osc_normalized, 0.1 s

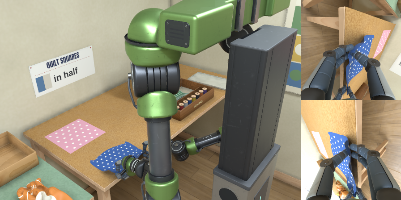R 427 -96 32, 70 0 -72, -72 -1 -70, 0, tips 0 -9 147, 12 6 148, -12 7 148. L 428 91 33, 70 0 -72, 72 0 70, 0, tips 0 4 146, 12 -2 146, -12 -4 148. Base. Camera -379 757 965, 59 -66 -48, -76 -65 -4

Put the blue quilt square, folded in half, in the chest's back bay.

[0.034, -0.001, 0.068, -0.004, 0.028, 0.000, 1.00, 0.000, 0.000, 0.000, 0.000, 0.000, 0.000, 0.000, 0.000, 0.000, 0.037, 0.001, 0.068, 0.005, 0.026, 0.001, 1.00, 0.000, 0.000, 0.000, 0.000, 0.000, 0.000, 0.000, 0.000, 0.000, 0.000, 0.000, 0.000]
